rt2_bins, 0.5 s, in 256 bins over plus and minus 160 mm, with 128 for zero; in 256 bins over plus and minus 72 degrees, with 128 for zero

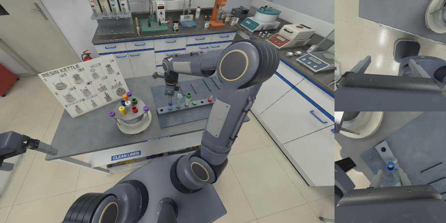R 457 -218 148, 0 0 -100, 84 -54 0, 44. L 271 340 286, 0 0 -100, 0 -100 0, 110. Base. Head -22 55. Camera 38 -27 658, 53 -22 -82, -37 -93 0

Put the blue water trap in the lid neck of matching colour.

0 129 128 97 128 128 129 153 128 128 128 128 128 128 0 128 128 128 128 128
